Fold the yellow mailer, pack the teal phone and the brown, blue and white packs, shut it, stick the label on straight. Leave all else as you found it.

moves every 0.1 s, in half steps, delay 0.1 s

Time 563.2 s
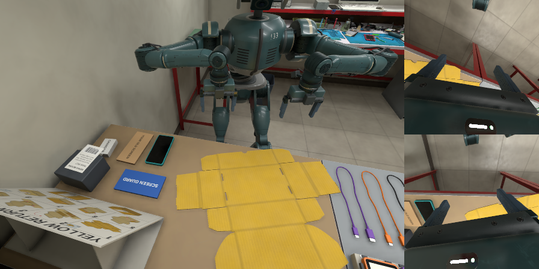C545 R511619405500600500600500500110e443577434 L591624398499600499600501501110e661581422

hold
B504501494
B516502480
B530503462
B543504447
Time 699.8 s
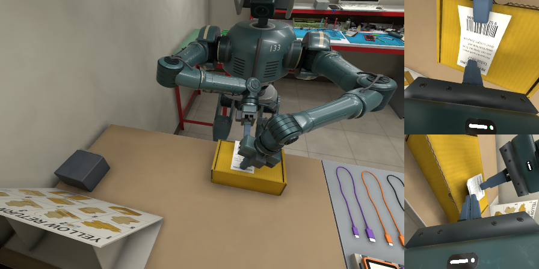C545 R533625361486557419485418445000e469574400 L528630341468593516591535478000e613575363

R500498500502500498514
R500494502 L502510500
R502488510500500500500
R503484518
R504484522e508478498
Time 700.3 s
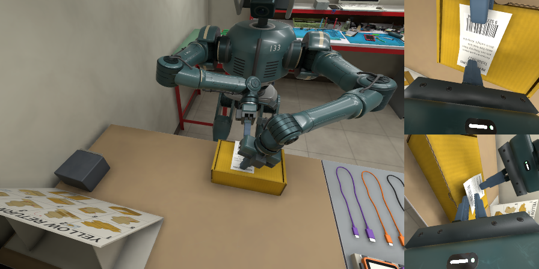C545 R533624362486557419484418445014e469574400 L528630341468593516591535478000e613575363

R501484524502500500500e502468502 L502508500
R485482527515498495500 L502498500
R467480529529498492500 L503488506
R453478530537498491500 L511488537
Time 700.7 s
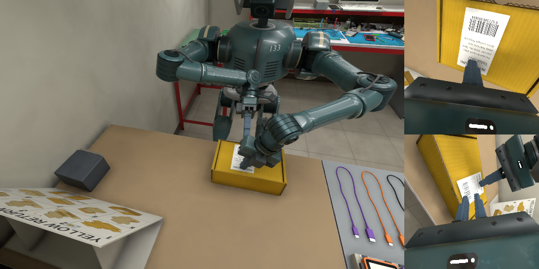C545 R533620368487560421484420442014e468569401 L528629341468593517591535478000e613575363

R450478528537498491500 L517496566
R445478523537498491500 L515512554
R438480516537498491500 L506522521
R428482508539500490500 L500520502
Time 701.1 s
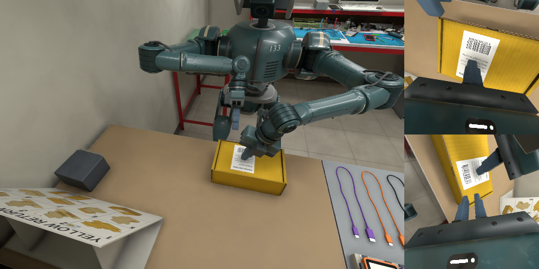C545 R523616374493579440480440423014e452566412 L531629351469594516591535478000e619574364

R421482501539500490500 L500510500
R416482498537500491500 L500498500e496488501
R420484497535500493500 L501488506e502488502
R449490498522500496500 L509488535e515488503
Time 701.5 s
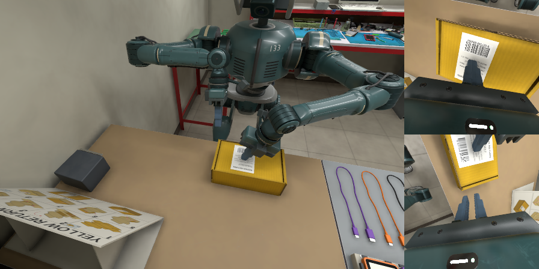C545 R507612375500593463477464410014e439567425 L531630351468593516591535478000e619574364

L516498562e527490505
L516514550
R502500500 L506522521
L500520502
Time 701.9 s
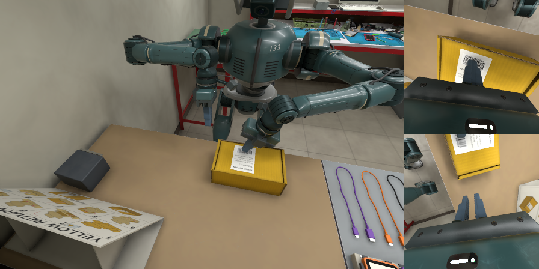C545 R501610375502596472476474406014e436568429 L533629360469594516591535477000e623572364

R500500500502500500500
hold
R500502498
hold
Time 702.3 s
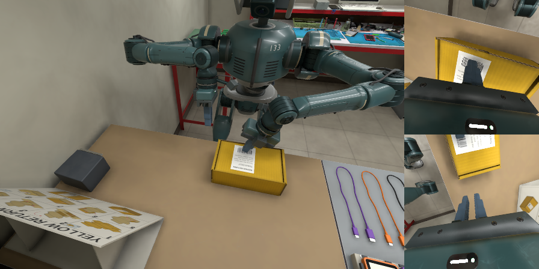C545 R501610375502596473476474406014e436568429 L533630360468593516591535478000e624572364

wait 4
R498502498
hold
hold
hold
R492496500502500500540 L500488500502502498540
R484490503506500499540 L506466499502502498540
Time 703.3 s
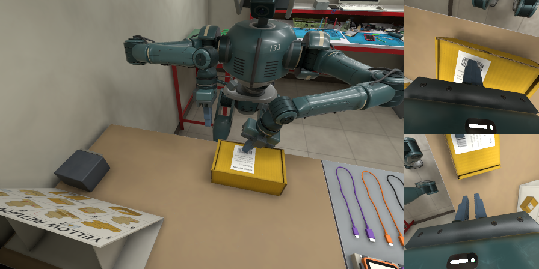C545 R501610375502596473476474406014e436568429 L533630360469594516591535478000e624572364

R480486504508500498540 L539452490500500500540
R481486506508500498535 L579452485500500502540
R480488504508500498500 L602458480500500500540
R480490504508500498500 L604460480500500500535e586488534
